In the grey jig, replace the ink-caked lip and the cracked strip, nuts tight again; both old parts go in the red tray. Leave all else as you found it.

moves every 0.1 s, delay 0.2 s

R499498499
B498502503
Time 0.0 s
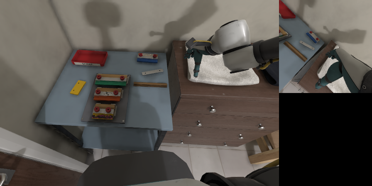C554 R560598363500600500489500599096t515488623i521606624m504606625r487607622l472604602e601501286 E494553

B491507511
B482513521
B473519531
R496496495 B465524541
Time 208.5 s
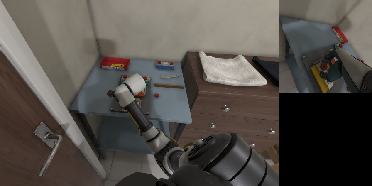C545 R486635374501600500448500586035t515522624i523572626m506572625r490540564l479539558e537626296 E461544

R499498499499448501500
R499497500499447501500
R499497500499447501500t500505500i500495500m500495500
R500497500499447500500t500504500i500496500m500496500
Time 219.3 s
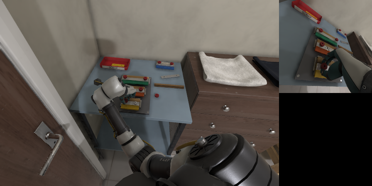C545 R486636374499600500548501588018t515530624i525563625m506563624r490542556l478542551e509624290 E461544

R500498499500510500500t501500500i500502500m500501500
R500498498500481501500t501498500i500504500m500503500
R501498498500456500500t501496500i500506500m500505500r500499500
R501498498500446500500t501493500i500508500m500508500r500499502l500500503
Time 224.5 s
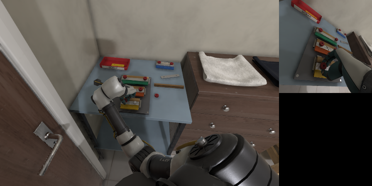C545 R486636374500600500540500592016t512531624i523564625m505558623r490543556l478542551e510625289 E461544

Rt502492500i500507500m500510501r500499502l500499501
Rt504492500m500510501r500497503l501498505
Rt503495501i500504500m501507501r500498506l500499503
Rt502498501r500499504l501499505
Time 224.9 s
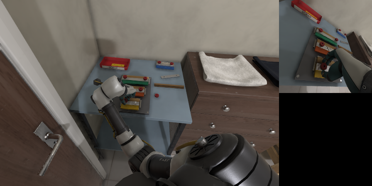C545 R486636374500600500540500592027t511526624i524569625m505566624r490543556l478542551e510625289 E461544

Rl501499504
Rt501500500r500500502
Rr500500502l500499502
Rr500500502
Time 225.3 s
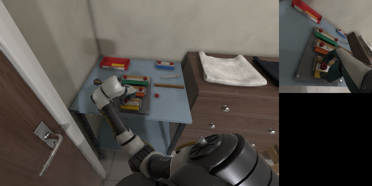C545 R486636374500600499540501592037t514521625i524573625m506573625r490540562l479540557e510625289 E461544

Rr500500502l500500501
Rr500500502
Rr500500502
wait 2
R500496499
R500493499
R500489499
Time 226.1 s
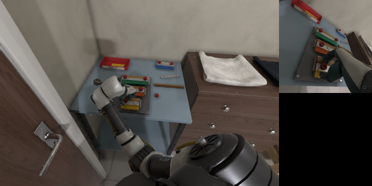C545 R486636374500600499540501592037t515521624i524573625m506573625r490540566l478539559e510625289 E461544

R500486498
R500488498
R499491498
hold
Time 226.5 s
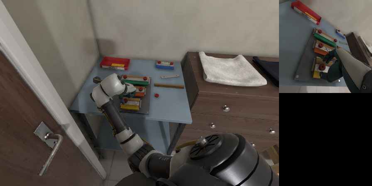C545 R486632374500600500540500592037t515521624i524573625m506573625r490540566l478539559e509624291 E461544

R500497499
hold
hold
hold
R506497501501499500500
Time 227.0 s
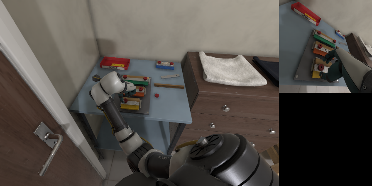C545 R486630374500600499540501592037t515521624i524573625m506573625r490540566l478539559e509623291 E461544

R514496505501497500500
R526495510500495500500
R537495514500493500500
R545495518500492500500
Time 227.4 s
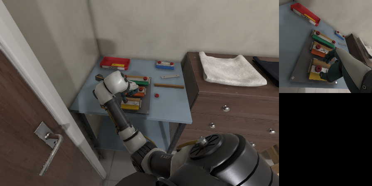C545 R490630376500600500537500593037t515521624i524573625m506573625r490540566l479539559e512624293 E461544

R548495520500491500500
R548497520500491500500
R548500519501491500500
R546504518501491500500
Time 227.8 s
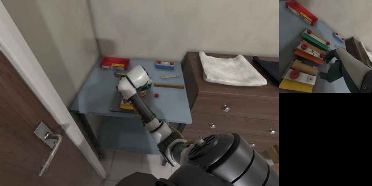C545 R509629384500600500525500597037t515521624i524573625m506573625r490540566l479539559e537623302 E461544

R541507516500492500500
R531511512500494500500
R520514508500496500500
R510513504
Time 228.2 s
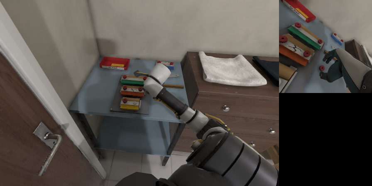C545 R528632392501600500513500599037t515521624i524573625m506573625r490540566l479539559e572609308 E461544

R503510501
R499505500
R499501499
hold
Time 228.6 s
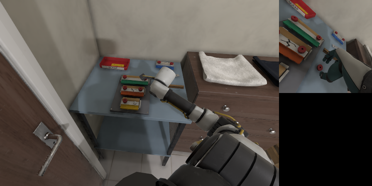C545 R532638394500600500511500599037t515521624i524573625m506573625r490540566l479539559e580603307 E461544

hold
hold
R499501500
R499505501
R499510501
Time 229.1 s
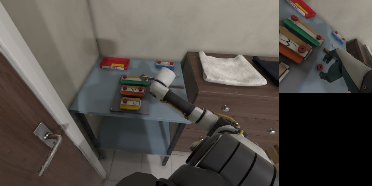C545 R532638394500600500511500599037t515521624i524573625m506573625r490540566l479539559e580604307 E461544

R499513501
R500513500
R500510499t500506500i499494500m500494500
R499506499t500512500i499488500m500488500
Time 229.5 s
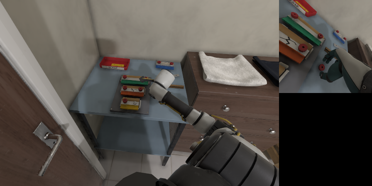C545 R532642394500600500511500599037t515521624i524573625m506573625r490540566l479539559e577607306 E461544

R499503499t500504500i500496500m500497500
Rt501507499i500497499m500497499r500500499l500500499
Rt501513496i499494498m500495497r500500497l501500497
Rt502520493i499490497m499490496
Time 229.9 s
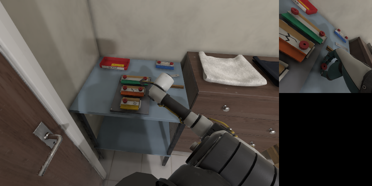C545 R532646395500600500511500599022t515528625i524565626m506565626r490540566l479539559e576609304 E461544

Rt502518494i499490497r500500497l501501497
Rr500500497
Rt501516495i498490497m500491497r500500497l500500498
Rr500500497l500500498
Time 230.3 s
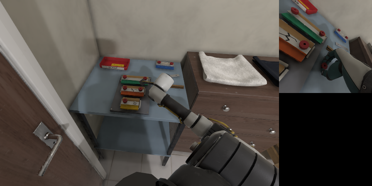C545 R532646394500600500511500599018t515532623i524565625m506564624r490540563l479539556e576609304 E461544

R500496500
R500493500r500501497l500501498
R499486499
R499480499
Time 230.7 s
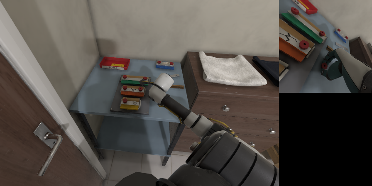C545 R532646395500600500511500599018t515531624i524564625m506564625r490540559l479540554e576609304 E461544

R499473499500499500500r499501499l500501498
R497470498500496500500
R490472495500489500500
R483477492500482500500r500501499
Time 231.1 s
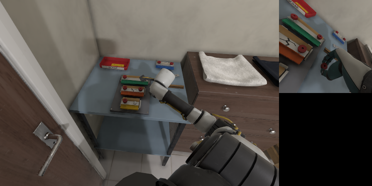C545 R532638395500600500510500599018t515531624i524564625m506564625r490541557l478541552e579604307 E461544

R474484489500471500500
R467490485500462500500
R462494483500457501500
R462496484499457501500
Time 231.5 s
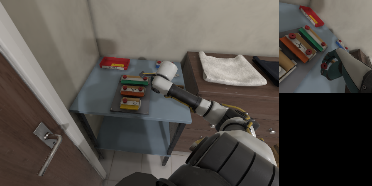C545 R525629392501600500483500599018t515531624i524564625m506564625r490542556l478542551e586594311 E461544

R465496484500456501500
R470497484500455501500
R477499484500455500500
R482500485500455500500
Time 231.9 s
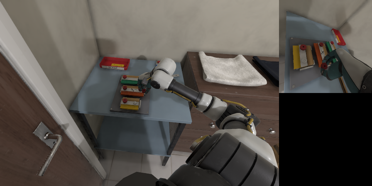C545 R510627385500600500427500569018t515531624i524564625m506564625r490542556l478542551e585592314 E461544

R487501485500455501500
R489502485500456501500t500517495r500501500
R491503485500459500500
R492503487500465500500
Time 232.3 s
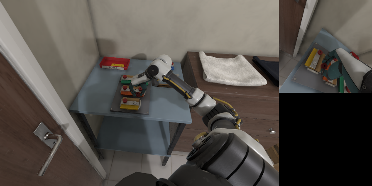C545 R503628378500600500400500510018t515531624i524564625m506564625r490542556l478542551e575597318 E461544

R494502491500476500500
R497501495500486500500
R499500497500493499500
hold
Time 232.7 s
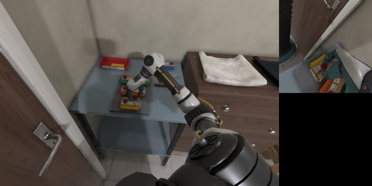C545 R499630373499600500408500460018t514531624i523564625m506564625r490543556l478542551e562602321 E461544

hold
hold
hold
R500500498
R500503498
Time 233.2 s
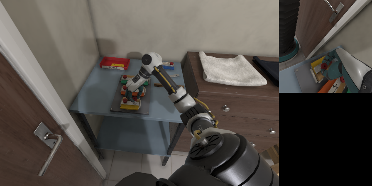C545 R499630373500600500411500454018t514531624i523564625m506564625r490543556l478542551e559603322 E461544

R500506499
R500506499
R500505498
R500504498
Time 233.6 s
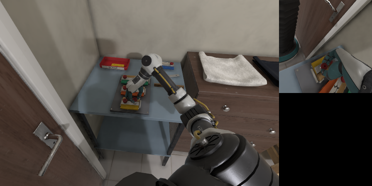C545 R499632373500600500411500454018t514531624i523564625m506564625r490543556l478542551e559604321 E461544

R500503498
R500502499
hold
hold
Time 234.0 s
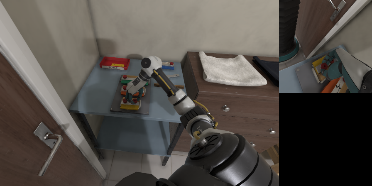C545 R499634372500600500411500454018t514531624i523564625m506564625r490543556l478542551e559605321 E461544

hold
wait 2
R500499499500522500500
R500499499500544500500
R500498499500550500500
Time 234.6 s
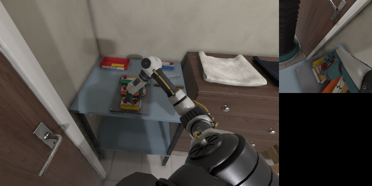C545 R499635373500600500409500458018t514531624i524564625m506564625r490543556l478542551e559605321 E461544

R500499499500549500500
R499499500501548500500
R499499500501548500500
R499499500501549500500
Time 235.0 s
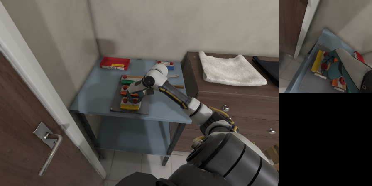C545 R499635373501600499404501529018t514531624i524564625m506564625r490543556l478542551e575603313 E461544

R499499500501549500500t502517494
R499499501501549500500
R499499501500549499500
R499499500500549499500
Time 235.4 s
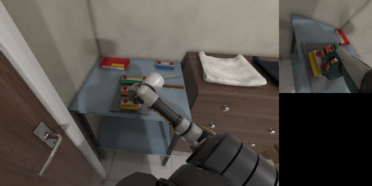C545 R499635373499600500448500585018t514531624i524564625m506563625r490543556l478542551e566617301 E461544

R500500500500552499500
R500500500499554499500
R500499500499555499500t502519494i499493498m500494498
R499499500500553498500
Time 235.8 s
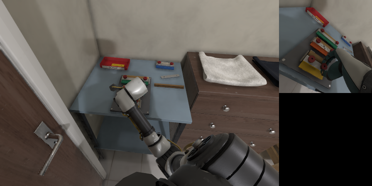C545 R500635373499600500520500598018t514530624i523563625m506562624r490543556l478542551e536628291 E461544

R499499499500540498500t501509498i499497499m500497499
R500498499500521499500t501500500i500501500m500500499
R500499500499493500500t501497500i500502500m500502500
R500499499499465500500t501496500i500504500m500504500
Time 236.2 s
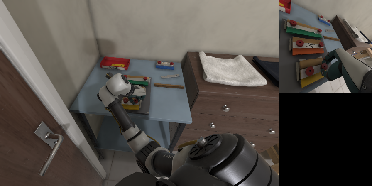C545 R500635373500600501575500566019t513529624i523563625m506563625r490543556l478542551e516625294 E461544

R500498498500448500500t501494500i500506500m500507500r500499502l500499502
R500498498500444500500t501494500i500506501r500497504l500499503
R499498499500445500500t501497500m500504501r500497505l501498506
R499498499501447500500i500502500r500499506l500500504
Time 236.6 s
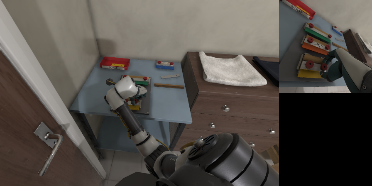C545 R500635373500600500533500594030t514523624i523568625m506569624r490542557l478541552e524627291 E461544

R499498498500450501500i500501500l500500502
R498498498500451501500r500501503l500500502
R498498498500451501500r500500502
R499499498499451500500r500500502
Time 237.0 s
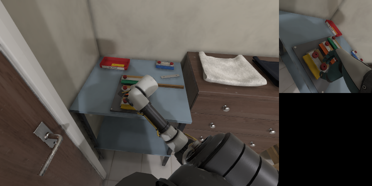C545 R499635373501600500458500591035t515521624i524571625m506572626r490540564l478540556e553624296 E461544

R499499498499451500500l500500501
R499498499499452501500
R499497500499453501500
R499497500499452501500t500509500i500490500m500490500l501499501
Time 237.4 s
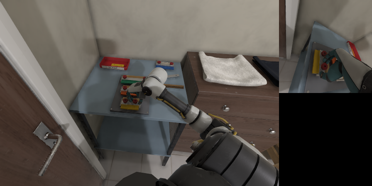C545 R499635372501600500408501539035t515521624i524572625m506572626r490541566l478540558e575607308 E461544

R499498500499449501500t500503500i500499500m500498500
R498498499500453501500i500498500m500498500
R498497498500472501500t500504500i500494500m500494500
Rt500504500i500494500m500494500
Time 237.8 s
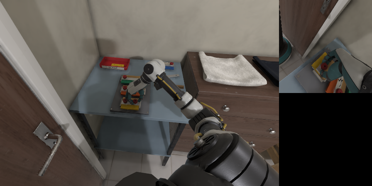C545 R499635372500600500405500469026t515526624i524567626m506567626r490541566l479539559e566604318 E461544

Rt500499500i500494500m500494500
Rt500506498i499497498m500498498r500500499
Rt501515496i499494498m500495497r500500497l500500498
Rt502520494i499492496m500492495l501500497
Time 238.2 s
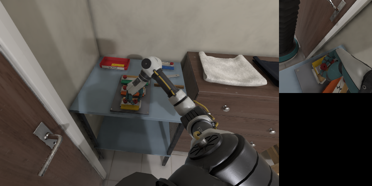C545 R499635372499600500411499455022t515526625i524563626m506562626r490540566l479539559e559605320 E461544

R500498500500516499500i499491497r500500497
R500498499500538499500t501518495i498489497m499491496r500500497l501501497
R501498498501549500500i498490497r500500497
R501498498501549501500r500500497l500500498
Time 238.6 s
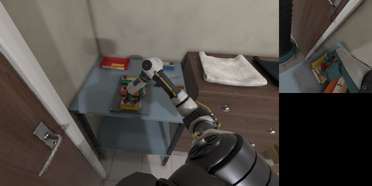C545 R499635372501600500405501470018t515529624i524562625m507562625r490540563l479539556e561605319 E461544

R499498499500548501500t503518495r500500497l500500498
R499499499500548500500
R499499499501549500500r500501497l500501498
R499498499501549500500
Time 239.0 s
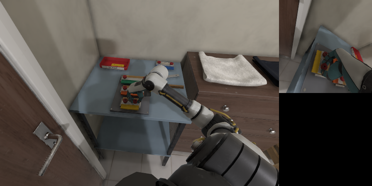C545 R499635372500600499408500540018t514530624i524562625m506562625r490540559l479540553e576604311 E461544

R499498500500550499500
R499498500500549499500i498490497r499501499l500501499
R499499499500550499500
R499499499500551499500
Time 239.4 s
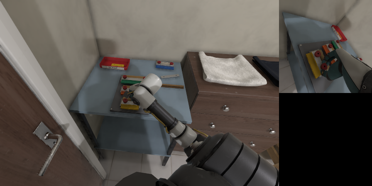C545 R499635373499600499459500591018t514529624i524562625m506562625r490541557l479541552e561620299 E461544

R499499499500553499500t504518494r500502499
R499499499500554498500
R499498499499554498500
R499498499500545499500t502512497i499494498m500495498
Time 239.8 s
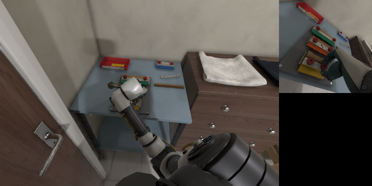C545 R500635373499600500533500594018t514529624i524562625m506562625r490543556l478541551e530628290 E461544

R499498499500528499500t500502500i500499500m500499500r500499500
R499498498499503499500t500498500i500502500m500502500
R500498498499473500500t501497500i500504500m500504500
R500499498500452500500t501493500i500509500m500508500r500499502l500499501
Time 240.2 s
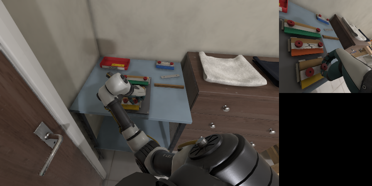C545 R500635373500600500576500565020t513528624i524562625m506563625r490543556l478541551e515624294 E461544

R500499498500445500500t501493500i500508500m500508500r500497503l501498503
R500498499500444500500t501497500r500499506l500498505
R499498499501447500500m501502500r500499504
R499498499500449500500r500500503l500500502
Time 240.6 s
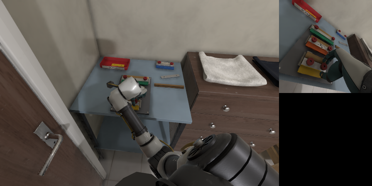C545 R500635373500600500519500598035t515521624i524571625m506571625r490540558l479540553e528628291 E461544

R499499498500450500500r500500502l501500502
R499498498500451501500r500500502
R499498498499451501500r500500502
R499498499499451501500r500500502l500500502
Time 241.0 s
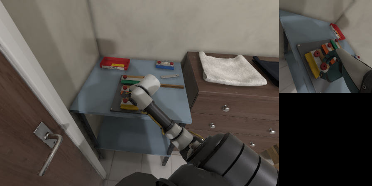C545 R499635373501600501446500584036t515521624i524572625m506572625r490540563l479539557e558622297 E461544

R499499500499451501500r500500502
R499498500499452501500
R499498500499453500500t500506500i500494500m500495500
R499498500500451500500t500502500i500498500m500499500
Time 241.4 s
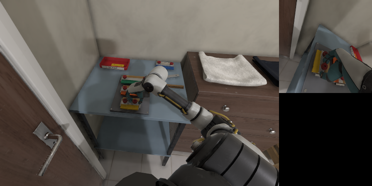C545 R499635372501600500404501527036t515521624i524572625m506572625r490540565l478539559e576605310 E461544

R499498500500451501500t500503500i500497500m500497500
R499497499499467501500t500504500i500495500m500495500
R499497498499486500500m500495500
Rt500504500i500495500m500495500
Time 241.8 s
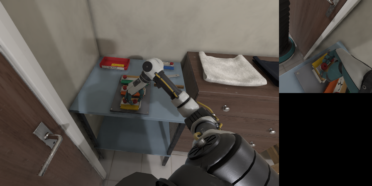C545 R499635372500600500408500460029t515525624i524568625m506569625r490540566l478539559e563605319 E461544

Rt500499500i500496500m500495500
R500498499500503500500t500505499i499497499m500498499
R500499500500520500500t501513497i499495498m500496498r500500498l501500498
R500499500501541500500t502521493i499492497m499494496r500500497
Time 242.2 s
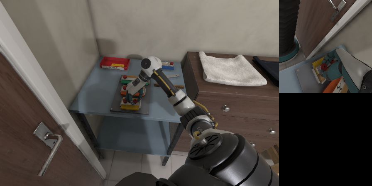C545 R499635372500600500411500455022t515526625i524563626m507563626r490540566l478539559e558605320 E461544

R501499499501550500500m499493497l501500497
R500498498500549500500t502519494i498489497m499491497r500500497
R499498499500547500500r500500497l501500498
R498498499501548500500r500500497l500500498
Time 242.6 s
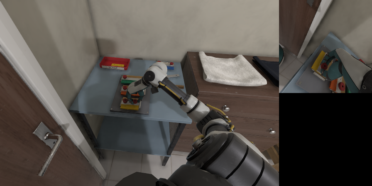C545 R499635373500600500401500510018t515530624i525563625m506564625r490540563l479539556e572603315 E461544

R498499499500548500500r500500497l500500498
R499499499500549500500
R499499500500550500500t503519494r500501498l500501498
R499499500500550499500
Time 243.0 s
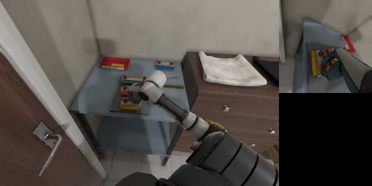C545 R499635372500600500431500572018t514530624i524562625m505563625r491540559l479539554e572611304 E461544

R499499499500549499500
R499499499499551499500r499501498l500501499
R499499499499555499500
R498499499499554499500
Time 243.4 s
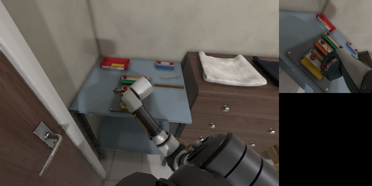C545 R499635373499600501498499600018t515530624i524563625m505562625r491541558l479540552e544627292 E461544

R498499499499553499500r500502499l500501499
R499499499499542499500t501510497i499495498m500496498r500501500
R499498499499523499500t501500500i500501500m500499500r500499500l500500501
R499498499499496499500t500498500i500502500m500502500l500499501
